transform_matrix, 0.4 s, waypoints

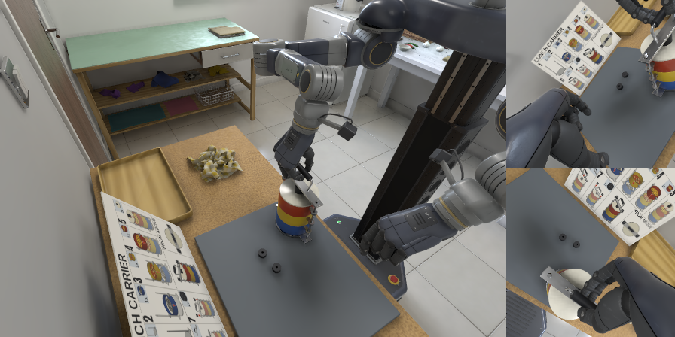R 430 -38 236, -44 -5 -89, 90 1 -45, 12, tips 16 27 125, 24 55 126, 7 53 126, -10 43 56, -22 41 51. L 408 212 226, 0 0 -100, -91 41 0, 43, tips 15 -7 125, 15 -87 126, 6 -43 74, -10 -40 66, -21 -39 60. Base. Camera 782 318 707, -37 -62 -69, -87 49 2
right matrix: -0.031 0.895 -0.444 0.430 0.999 0.011 -0.048 -0.038 -0.038 -0.445 -0.895 0.236; gripper: 0.012; thumb: 0.016 0.027 0.125; index: 0.024 0.055 0.126; middle: 0.007 0.053 0.126; ring: -0.010 0.043 0.056; little: -0.022 0.041 0.051
left matrix: -0.409 -0.913 -0.005 0.408 -0.913 0.409 0.000 0.212 0.002 0.004 -1.000 0.226; gripper: 0.043; thumb: 0.015 -0.007 0.125; index: 0.015 -0.087 0.126; middle: 0.006 -0.043 0.074; ring: -0.010 -0.040 0.066; little: -0.021 -0.039 0.060
base: 0.000 0.000 0.000

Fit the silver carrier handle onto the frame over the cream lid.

right matrix: -0.030 0.895 -0.445 0.430 0.999 0.010 -0.048 -0.038 -0.038 -0.446 -0.894 0.236; gripper: 0.032; thumb: 0.015 0.016 0.125; index: 0.024 0.070 0.125; middle: 0.008 0.071 0.126; ring: -0.010 0.041 0.060; little: -0.022 0.040 0.052
left thumb: 0.015 -0.006 0.125; index: 0.015 -0.086 0.126; middle: 0.006 -0.044 0.075
